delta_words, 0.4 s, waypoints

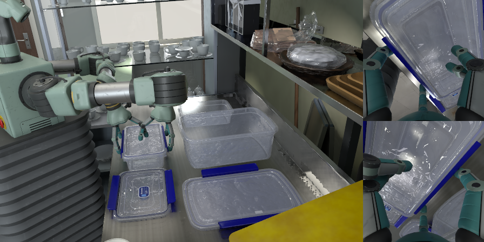R -120 576 1055, -24 97 -4, 96 24 15, 126, tips 0 -70 147, 60 37 146, -62 36 146. L -240 577 1063, 23 97 4, 96 -23 15, 126, tips 0 70 147, 62 -36 146, -60 -38 146. Base. Camera 645, -2 43 90, 100 5 0

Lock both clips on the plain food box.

R left 3 up 4 tipaway 0 close 15t500501500i499489500m503492501 L right 3 up 5 away 2 tipaway 0 close 16t500500500i498509501m500511501 B500500500
